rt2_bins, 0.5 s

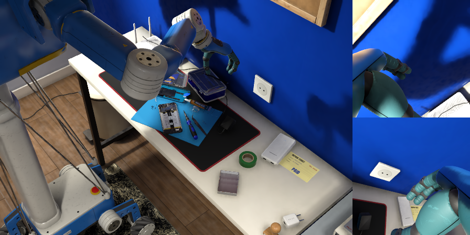R 492 -428 1052, -2 0 -100, 84 -55 -2, 55, tips 15 14 125, 21 82 126, 4 85 125. L 553 21 1168, 0 0 -100, -100 0 0, 96, tips 15 12 123, 21 -106 124, 4 -106 125. Base. Camera -335 -1221 1981, 44 55 -71, 76 -65 -3

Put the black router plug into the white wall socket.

0 140 119 65 126 129 54 90 128 128 128 128 128 128 128 127 128 128 128 128 128 128 128 0 128 128 128 128 128 128 128 128 128 128 128 128
